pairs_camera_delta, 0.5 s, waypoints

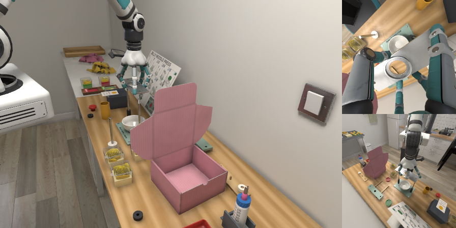R -158 -129 1032, -6 89 45, 90 -15 42, 68, tips 0 -43 146, 99 -32 140, 24 35 146, -23 35 146, -100 -32 139. Base. Camera 606, 3 -89 -46

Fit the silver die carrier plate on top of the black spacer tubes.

position x=-5 y=+5 z=+3 rotation rx=-0.2 ry=-0.3 rz=+0.5 grip=-15 thumb thumb_x=+0 thumb_y=+23 thumb_z=-9 index index_x=-7 index_y=+2 index_z=+3 middle middle_x=-3 middle_y=-20 middle_z=-6 ring ring_x=+2 ring_y=-20 ring_z=-6 little little_x=+7 little_y=+2 little_z=+3 | base forward=+0 left=+0 turn_left=+0.0
